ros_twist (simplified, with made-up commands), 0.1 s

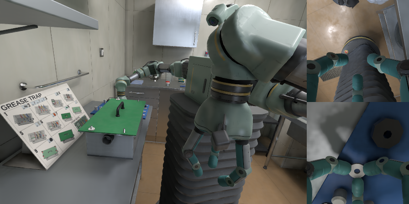R 429 -494 10, 0 0 -100, -28 -96 0, 20, tips 0 -19 132, 15 9 132, -15 8 132. L 287 408 275, 0 0 -100, 99 -17 0, 34, tips 0 25 147, 21 -13 146, -22 -13 147. Base. Camera 469 618 492, -24 -92 -32, -97 23 7

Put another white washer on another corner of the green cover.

right_twist: {linear: {x: -0.001, y: -0.003, z: 0.043}, angular: {x: 0.00, y: 0.00, z: 0.00}}
right_gripper: {position: 0.005}
right_thumb: {thumb_x: 0.000, thumb_y: 0.000, thumb_z: 0.000}
right_index: {index_x: 0.000, index_y: 0.000, index_z: 0.000}
right_middle: {middle_x: 0.000, middle_y: 0.000, middle_z: 0.000}
left_twist: {linear: {x: 0.002, y: -0.004, z: 0.000}, angular: {x: 0.00, y: 0.00, z: 0.00}}
left_gripper: {position: 0.034}
left_thumb: {thumb_x: 0.000, thumb_y: 0.000, thumb_z: 0.000}
left_index: {index_x: 0.000, index_y: 0.000, index_z: 0.000}
left_middle: {middle_x: 0.000, middle_y: 0.000, middle_z: 0.000}
cmd_vel: {linear: {x: 0.000, y: 0.000}, angular: {z: 0.00}}
